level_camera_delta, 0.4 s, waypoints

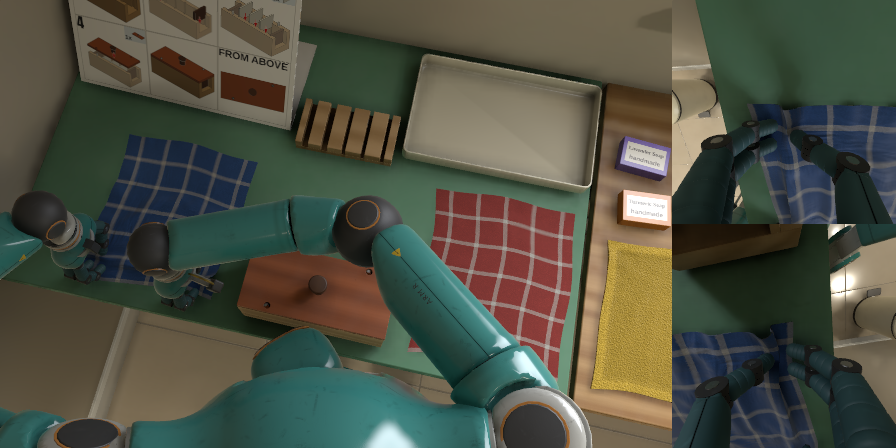R -259 1104 253, -1 100 2, -34 1 -94, 13, tips 0 -19 146, 12 11 145, -12 11 146. L -424 1104 300, -1 100 1, 34 -1 94, 13, tips 0 15 145, 12 -15 146, -12 -15 146. Base. Camera 1121, -1 95 31, 100 1 0

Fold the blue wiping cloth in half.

R499501497499500500499t500502499i500502501m500501500 L498500498499499500518t500510501i500488502m500487502 B500500500
